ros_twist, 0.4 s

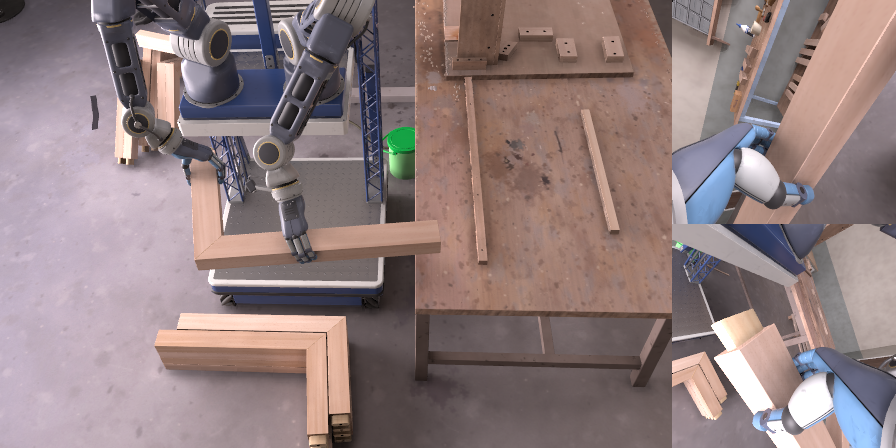R 521 -99 894, 24 6 -97, -25 97 0, 55, tips 13 5 104, 17 73 105, 3 74 105, -11 74 102. L 725 161 894, -3 27 -96, -99 -11 0, 56, tips 13 -7 105, 17 -75 105, 3 -76 106, -10 -76 102. Camera 1668 393 2042, -65 -11 -75, -7 99 -8

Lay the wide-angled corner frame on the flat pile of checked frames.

right_twist: {linear: {x: 0.026, y: -0.180, z: -0.054}, angular: {x: -0.02, y: 0.01, z: -0.18}}
right_gripper: {position: 0.041}
right_thumb: {thumb_x: 0.000, thumb_y: 0.000, thumb_z: 0.000}
right_index: {index_x: 0.000, index_y: 0.000, index_z: 0.000}
right_middle: {middle_x: 0.000, middle_y: 0.000, middle_z: 0.000}
right_ring: {ring_x: 0.000, ring_y: 0.000, ring_z: 0.000}
left_twist: {linear: {x: 0.068, y: -0.218, z: -0.054}, angular: {x: 0.00, y: 0.00, z: -0.17}}
left_gripper: {position: 0.041}
left_thumb: {thumb_x: 0.000, thumb_y: 0.000, thumb_z: 0.000}
left_index: {index_x: 0.000, index_y: 0.000, index_z: 0.000}
left_middle: {middle_x: 0.000, middle_y: 0.000, middle_z: 0.000}
left_ring: {ring_x: 0.000, ring_y: 0.000, ring_z: 0.000}
